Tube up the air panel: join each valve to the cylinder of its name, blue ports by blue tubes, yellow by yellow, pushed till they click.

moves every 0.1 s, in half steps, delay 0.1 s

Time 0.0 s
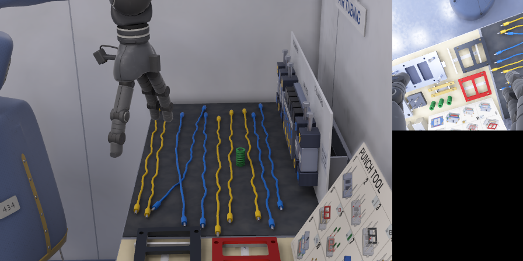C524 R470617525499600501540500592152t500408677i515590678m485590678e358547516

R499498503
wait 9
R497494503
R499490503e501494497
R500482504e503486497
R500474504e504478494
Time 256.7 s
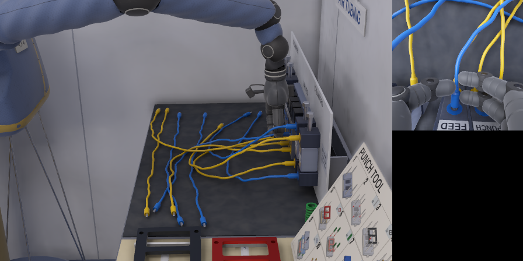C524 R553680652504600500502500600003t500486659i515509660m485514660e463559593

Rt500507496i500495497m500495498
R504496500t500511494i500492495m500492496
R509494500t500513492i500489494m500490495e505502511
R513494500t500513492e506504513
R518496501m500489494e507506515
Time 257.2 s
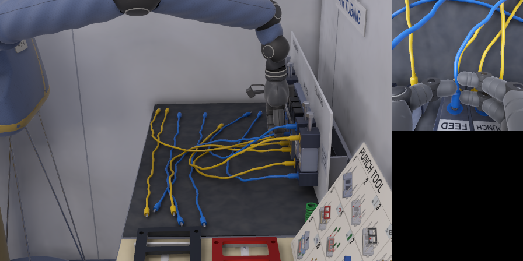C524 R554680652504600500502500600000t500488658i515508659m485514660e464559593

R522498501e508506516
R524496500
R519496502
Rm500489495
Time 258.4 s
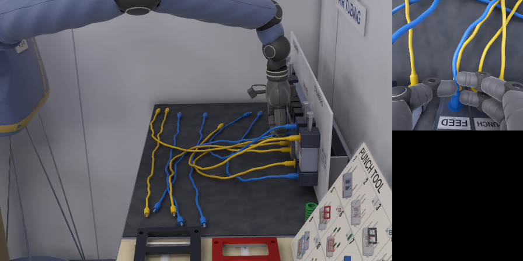C524 R555680652505600500502500600000t500488658i515507659m485513660e464558593

hold
R497496503t500508494i500495496m500493496
R499496503t500499498i500505499m500501499
R499494503t500491501i500512501m500506500
R497492503t500490501i500513501m500507500
R487482506t500491500i500510501m500507501
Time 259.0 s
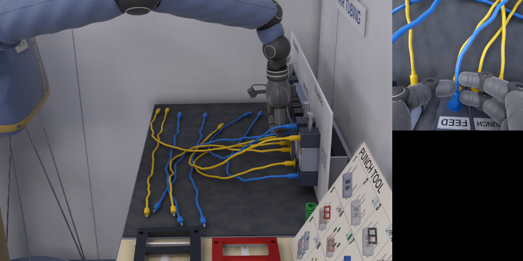C524 R555680652505600500502500600010t500483659i515515660m485516659e464558593

R476474511t500496499i500504500m500503500
R468464530t500500499m500501500
R463460554t500501500
R464464580500490500500e506478532
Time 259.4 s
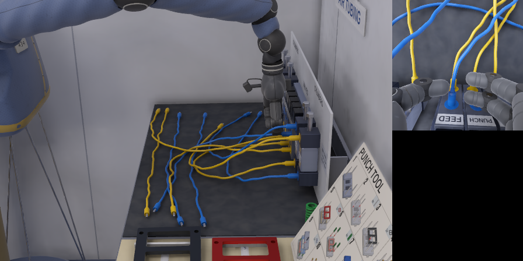C524 R551676655505600500502500600021t500477658i515521660m485521660e462555592

R468476597501478502500e514482549
R469488605501470502500e520490557
R474496607500468500500e522496562
R477502608500466500500e523500569
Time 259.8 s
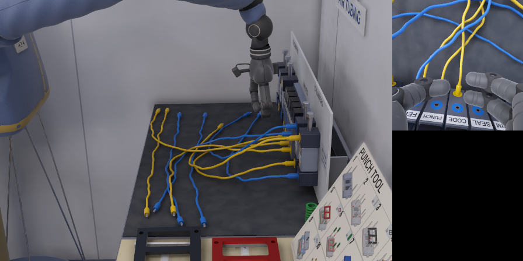C524 R543670677505600501485500599021t500478658i515521660m485521660e465550604

R479506607501464502500
R480510604501462502500
R484514602500462500500
R484520602500464500500e521510583
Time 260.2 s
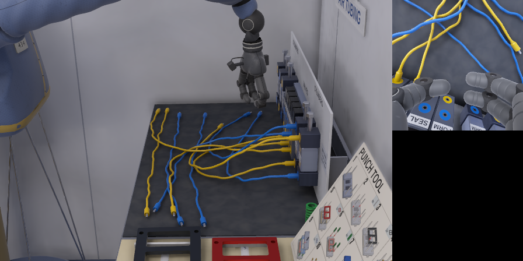C524 R540672697504600502462500593021t500478658i515521660m485521660e469550616

R484522604500464500500e519510588
R486526603500464500500e519518588
R486530603500466500500e517524589
R488536603500472500500e515530590
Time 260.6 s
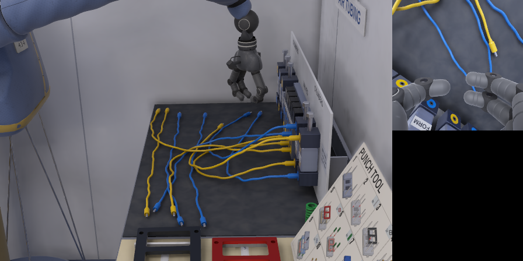C524 R537678720503600502438500578021t500478658i515521660m485521660e473551635

R489542600500476500500e513536589
R490544584502486499500e511540576
R492542568501494497500
R493538547
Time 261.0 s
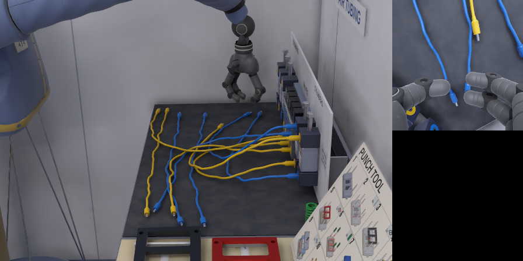C524 R535687740501600502425499566021t500478658i515521660m485521660e475558654

R495536531
R498528519
R497522508
R497512503
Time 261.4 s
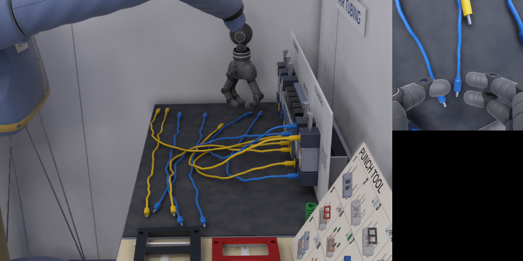C524 R534696748502600503425500566021t500478658i515521660m485521660e477565661

hold
hold
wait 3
R500498500
hold
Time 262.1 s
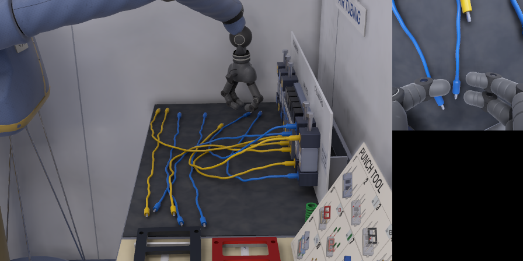C524 R534697748502600503425500566021t500478658i515521660m485521660e477565661

R497498499
hold
hold
R496506502
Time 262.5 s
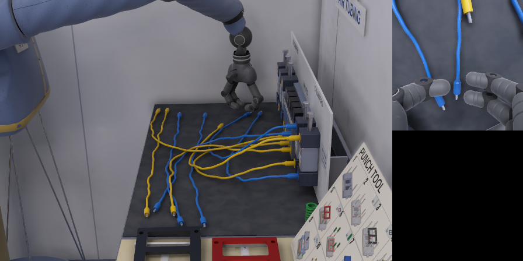C524 R534697748502600503425500566021t500478658i515521660m485521660e477565660

R494516501
R494526501
R496528500
R496524502
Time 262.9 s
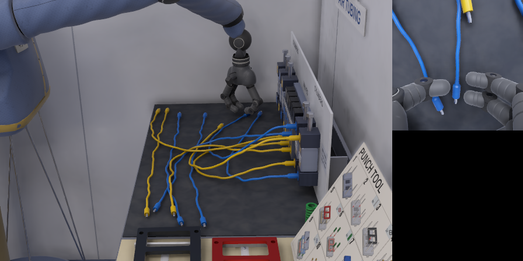C524 R534700748502600503425500566021t500478658i515521660m485521660e477568660

R499518503
hold
hold
R498498501
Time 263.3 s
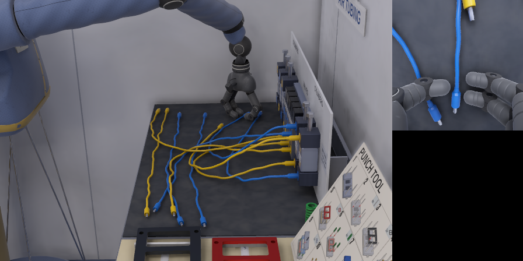C524 R534705748502600503425500566021t500478658i515521660m485521660e478571661

hold
Rt500504500i500496500m500496500
R499498503t500505500i500495500m500495500
R499500503i500495500
Rt500503500i500495500m500495500
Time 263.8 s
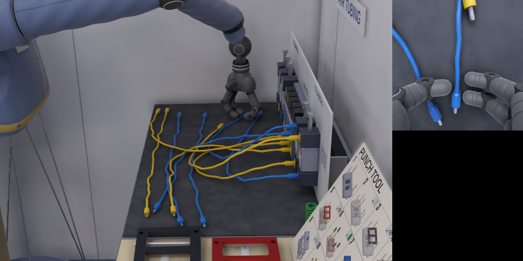C524 R534705748502600503425500566013t500481658i515517660m485517660e478571661

R497500503t500503500i500495500m500495500
Rt500503500i500495500m500495500
R498498501t500504500i500496500m500495500
R500496500t500504500i500496501m500501500
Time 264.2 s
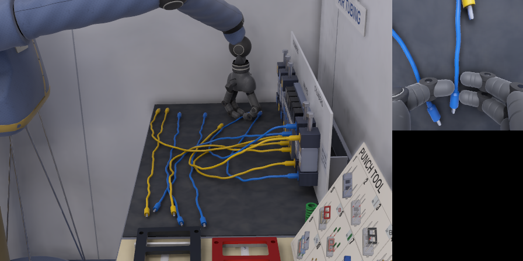C524 R533705748502600503425500566005t500484659i515512660m485512660e478571661

R498494501t500504500i500496501m500501500
R498490501t500505500i500495500
R498484501t500506499i500494499
R498474501t500501499i500493499
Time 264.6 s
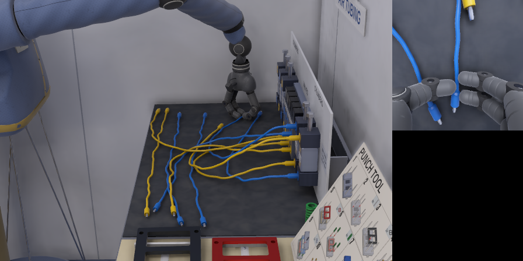C524 R534704748502600503425500566003t500486660i515510661m485514661e478570661

R496464502t500503497i500497498m500498499e496480506
R496458502t500505496i500496497m500496498
R497460503
R498476501
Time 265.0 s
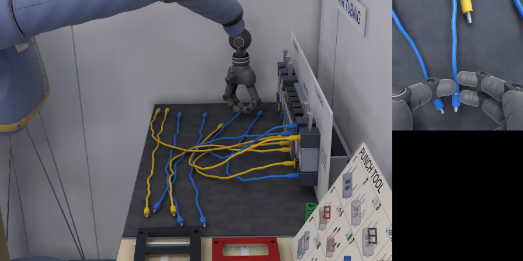C524 R534698748503600503425500566002t500487660i515508661m485514660e477565660

R500490500
hold
hold
hold
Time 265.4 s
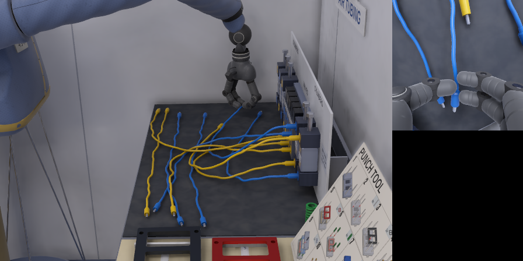C524 R534695748502600503425500566001t500487660i515508661m485513660e477564660

R491484491
R484468479
R480456461500502500500
R477454447498504501500
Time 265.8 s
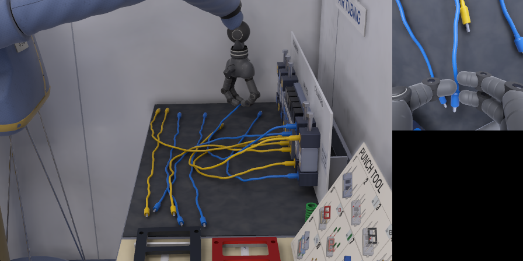C524 R531690743503600503425500566001t500487660i515508661m485513660e476559653

R477452427496516495500e489460439
R478458413492526493500e487460438
R483466411490532492500
R488474417488534492500
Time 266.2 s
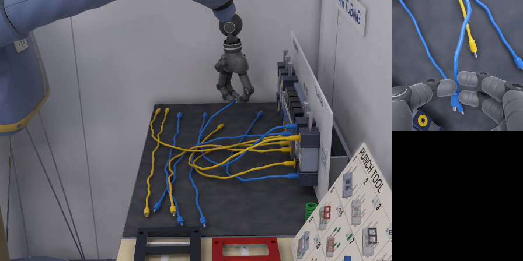C524 R527682727507600498435506576001t500487660i515508661m485513660e473552642

R492480422486534493500
R495484423486534493500e493486481
R495488423486534493500t500506497m500497499e494488487
R500488423485534496500t500506496i500495497e495492489
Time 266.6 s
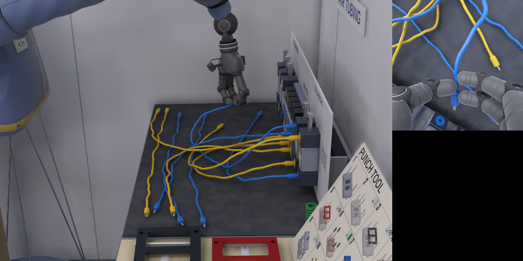C524 R526678707511598485460518590001t500487660i515508661m485512660e470546632

R504490423485534496500t500507496m500496499e497498495
R508492421485534496500e494484507
R514496416483532497500e492476517
R521496411484532499500e498490510
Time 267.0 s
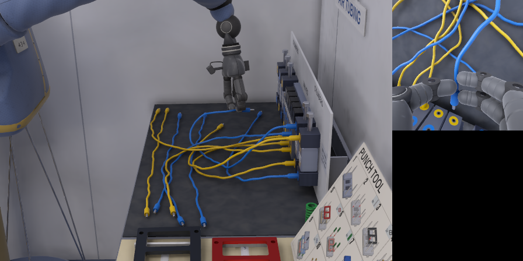C524 R528677688508596472485529595000t500487660i515508661m485511660e469542631

R530500407487528500500m500497498e504510494
R539504407490520498500e506518484
R546506424493510499500e507522486
R549506444e508524494
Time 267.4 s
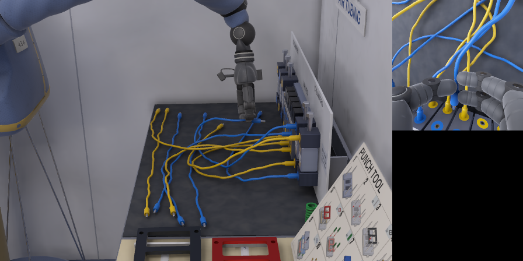C524 R535677671504594465499535594000t500487660i515508660m485511660e469543629

R546504466e508522503
R540502482e510520511
R529502491e509516514
R521502497
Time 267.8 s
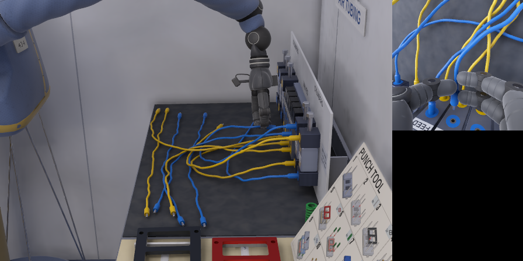C524 R545679663503593464500536593000t500487660i515508661m485512660e470547628

R509500500
hold
hold
hold
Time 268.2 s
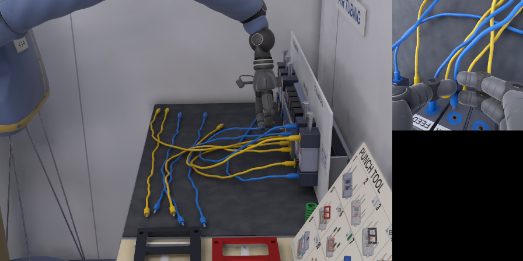C524 R547680663504593464500536593000t500487660i515508661m485512660e470548629

R499496503
hold
R504492505501494497500
R507488506500488496500
R509490505500490496500
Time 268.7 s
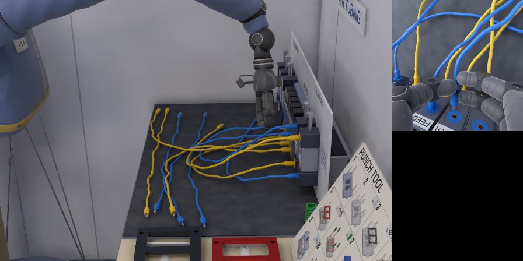C524 R548679663506593465497536593000t500487660i515508661m485512660e470546629

R508496503
R507500501
R507502501
R504502500
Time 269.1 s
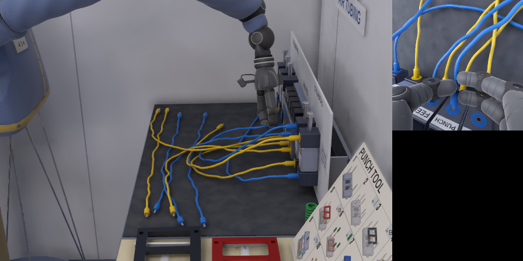C524 R550679663508593465495536593000t500487660i515508661m485512660e470547629

R504502500
R504500500
R503500503
hold
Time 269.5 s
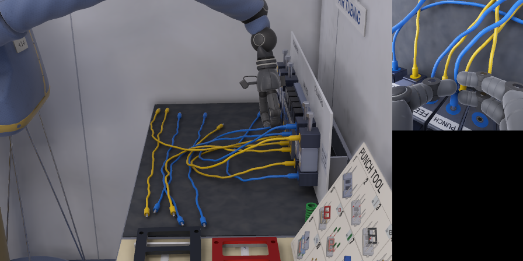C524 R552680663508593465495535593000t500488660i515508661m485511659e471548630

hold
hold
R506496499t500510494i500492496m500494498
R510494498t500514491i500489494m500491496
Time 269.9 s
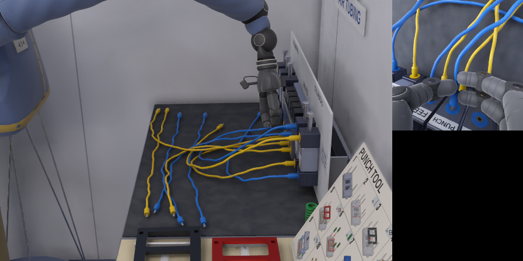C524 R552680663508593465495536593000t500488660i515508661m485511659e471548630

R513494499t500514490i500488493m500490495
R513496500
R515496500
R518496501
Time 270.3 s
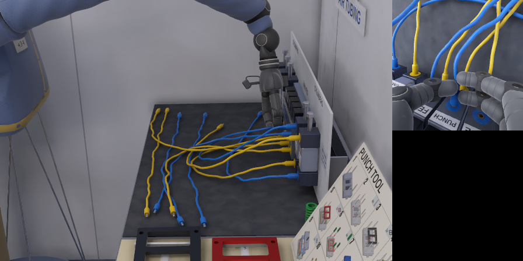C524 R553680663508593465495536593000t500489659i515507660m485512660e471549631

R522496499
R522496499
hold
R521494502
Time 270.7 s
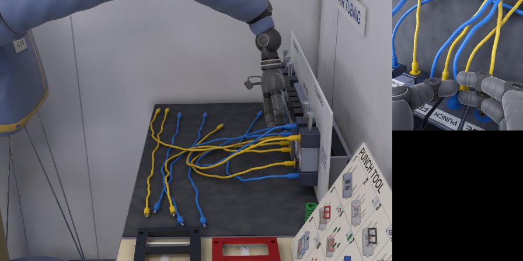C524 R555680663508593465495536593000t500489659i515507660m485512660e472550632

hold
hold
R513494500
R505494502
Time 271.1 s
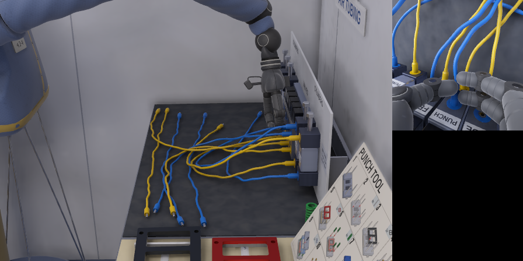C524 R555680663509593465495536593000t500489659i515507660m485512660e472550632

R499496503
R493496503
hold
hold
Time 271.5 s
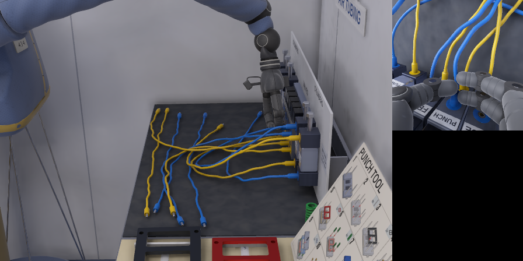C524 R554680663509593465495535593000t500489659i515507660m485511659e471549630

R497494503t500512493i500490495m500492496
R499496503t500507494i500496496m500496497
R500494504t500497498i500506499m500503499
R498490505t500490500i500512500m500509501
R485482511t500489500i500512500m500510501e497490508
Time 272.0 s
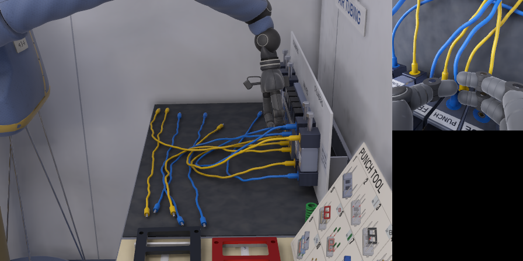C524 R554680663508593465495536593003t500486659i515511660m485512659e471549631

R471472518t500492500i500509500m500507501
R457464531500496500500t500497500i500504500
R448464544503490501500
R445468557508478503500
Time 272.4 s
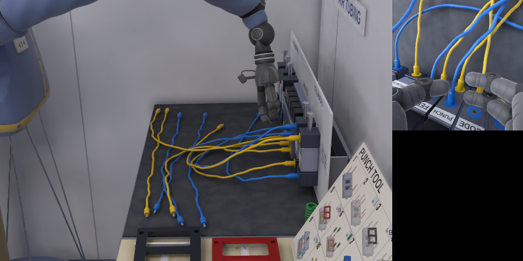C524 R549675667509593465494535593021t500477659i515521660m485521660e469544630

R444480561511470504500
R448488559511466506500e487480477
R453496559511464506500e490488478
R456502558512464508500e494496478
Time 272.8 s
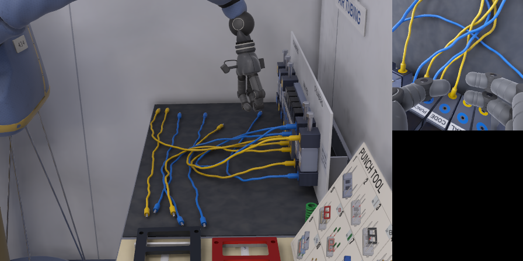C524 R536670681514596475471528591021t500478659i515521660m485521660e465536625

R461506553512466508500e496502478
R462508551512464508500e500506480
R462510551510464508500e501510484
R463514553510464508500e505514491
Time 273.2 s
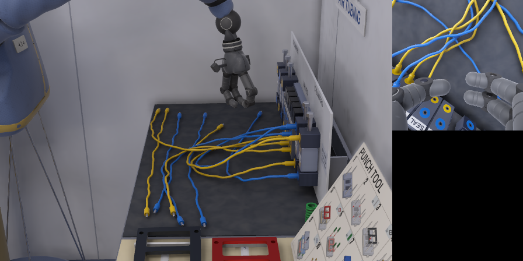C524 R529672691514598486449520584021t500478659i515521660m485521660e464536622

R463518554511464510500e507518497
R463522554510466511500
R464526556510466511500
R463536559508464512500
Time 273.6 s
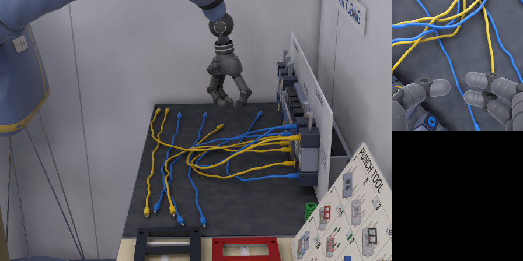C524 R520677704509600497425508566021t500478659i515521660m485521660e466539622

R462544560507466510500
R466548555505476506500e521534530
R470550545502488504500e520536533
R478546534501494502500e517534527
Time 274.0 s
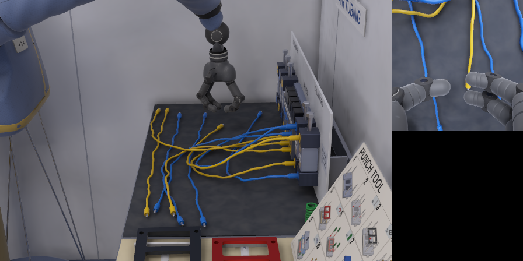C524 R513686715503600502413501549021t500478659i515521660m485521660e469544627

R486542522
R492532510
R495522504
R497510503
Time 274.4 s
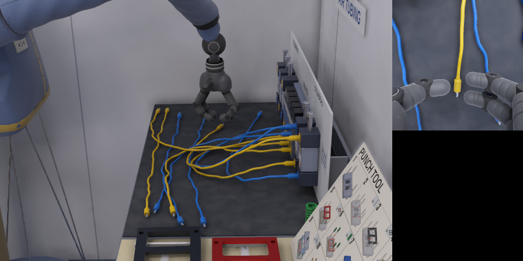C524 R510696720501600503412500547021t500478659i515521660m485521660e472551632

hold
hold
R498496501
R498498501
R498506501
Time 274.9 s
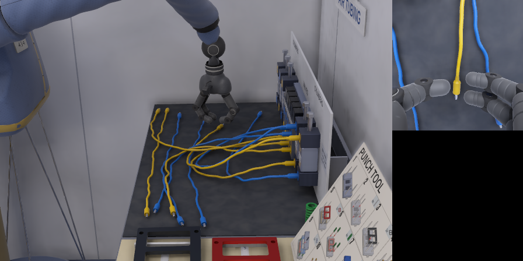C524 R510697720502600503412500547021t500478659i515521660m485521660e472551632

R496516502500498500500
R496524502
R498526501500498500500
R497524499
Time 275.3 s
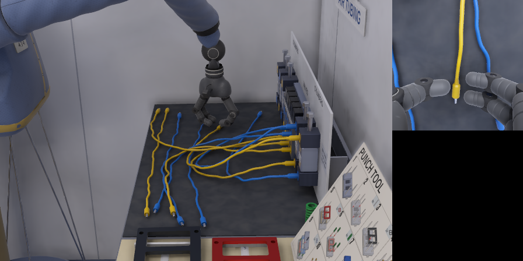C524 R510701720501600503411500546021t500478659i515521660m485521660e473555633

R498520501
hold
R498500501
hold
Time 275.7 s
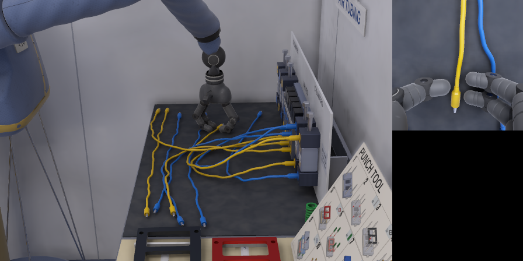C524 R510705720501600503411500545021t500478659i515521660m485521660e474557633

hold
R498498501t500506500i500496501m500496500
R498500501t500507500m500495500
R498502501i500495500m500495500
Rt500504500i500495500m500495500
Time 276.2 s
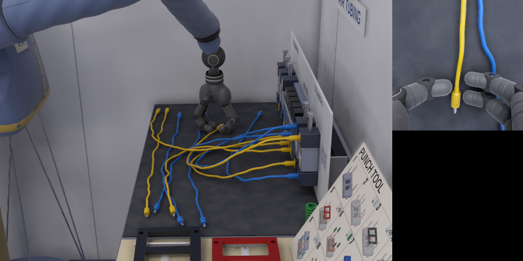C524 R510705720501600503411500545014t500482659i515518660m485518660e474557633

Rt500503500i500495500m500495500
R498498501t500503500i500496501m500495500
Rt500503500i500496501m500499500
R498496501t500504499i500495500
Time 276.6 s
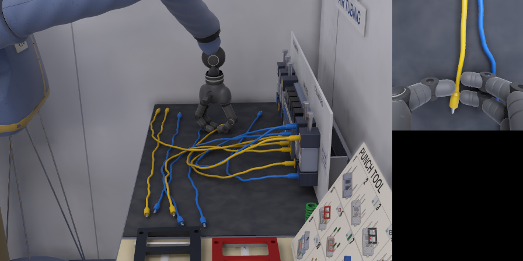C524 R510705720501600503411500546005t500486659i515513660m485513660e474557632

R498490501t500505499i500495499m500501499e499494503
R499484503t500500499i500494499
R497474503t500500499i500494499
R496466502
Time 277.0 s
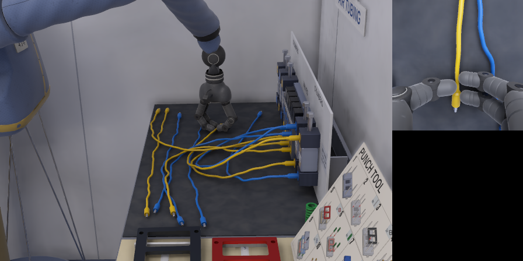C524 R510704720501600503411500546003t500487660i515510661m485515660e474555633

R498460501i500494499
R499460503t500503498i500498499m500499500
R499472503t500505497i500497497m500497499
hold
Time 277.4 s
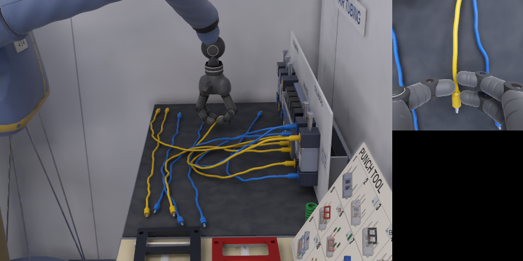C524 R510695720502600503411500546003t500485660i515508662m485514660e472550631

Rt500505497
hold
hold
R492482493
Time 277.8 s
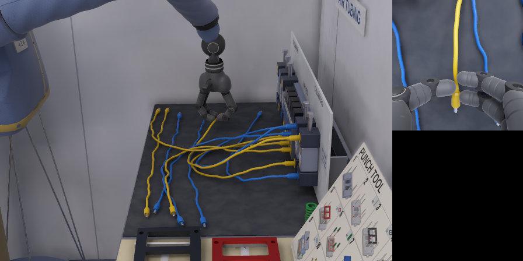C524 R510695720501600503411500546002t500486659i515508661m485514660e472550631

R490466483500502500500e489478481
R492454473499508498500e484470474
R494450468497514495500e482470471
R501452464495522494500e485474472
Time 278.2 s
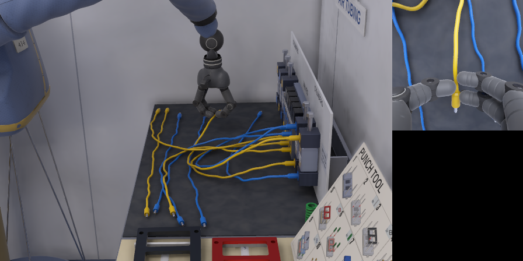C524 R509689716502600503412500548002t500486659i515508660m485514660e469545627

R506458464494530492500e487478482
R512466468494534492500e491484491
R517472470492536493500e494486501
R522478472492536493500
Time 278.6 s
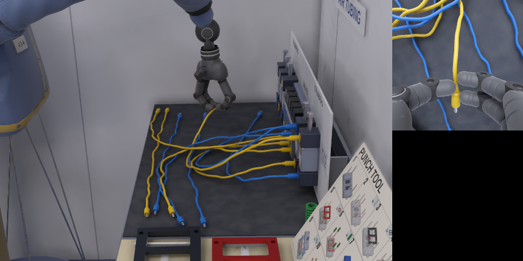C524 R511680707509600498427508567002t500486659i515508660m485514660e465539622

R525486473490534493500
R528490474490534493500
R529494478490534492500
R529498478489534494500
